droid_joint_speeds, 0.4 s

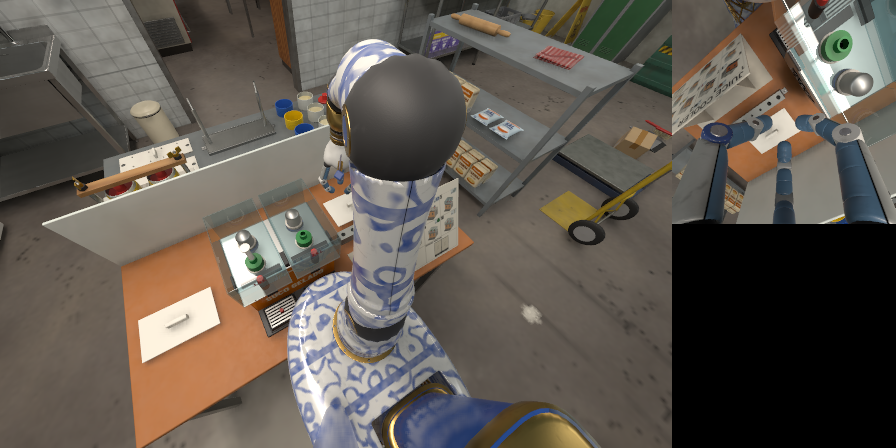R joints 3 6 -20 115 4 64 -50, 389 -117 378, -5 6 -100, 90 43 -2, 31, tips 0 -24 146, 20 12 146, -20 12 147. Torso joints 588. Base. Camera 1 116 879, 47 -27 -84, -49 -87 0

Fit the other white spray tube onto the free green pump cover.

[0.26, 0.57, -0.33, -0.22, 0.29, -0.24, -0.66, 0.78, 0.000, 0.000, 0.000, 0.000, 0.000, 0.000, 0.000, 0.000, 0.000, -0.002, 0.000, 0.000, 0.000]
